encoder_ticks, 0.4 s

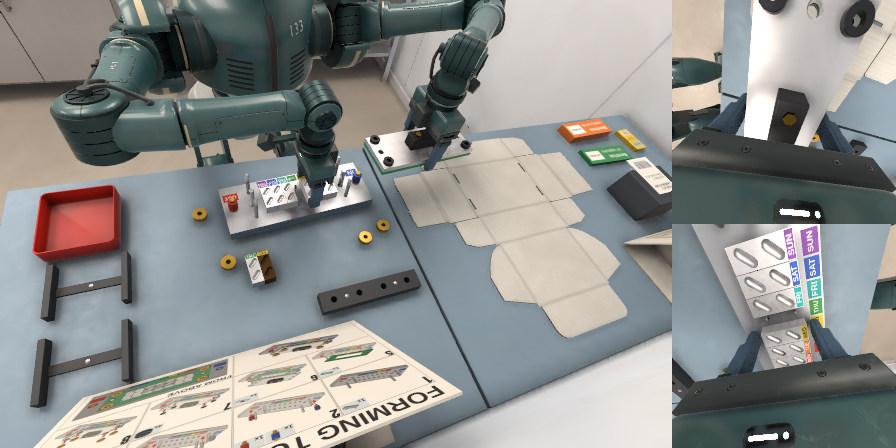R joints 103 19 -91 104 -76 89 0, 384 -11 893, -2 2 -100, -100 9 2, 70. L joints 122 53 -104 109 -68 95 -39, 411 232 958, 0 1 -100, 100 -6 0, 88. Torso joints 254. Base. Camera 769 -237 1440, -43 36 -83, 45 88 16
3223,2267,1011,3235,1183,3062,2048,70,3439,2647,863,3289,1272,3133,1608,88,254,0,0,2048

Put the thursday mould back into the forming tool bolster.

3282,2296,1044,3191,1245,3122,1990,70,3441,2645,864,3288,1274,3136,1609,74,255,0,0,2048
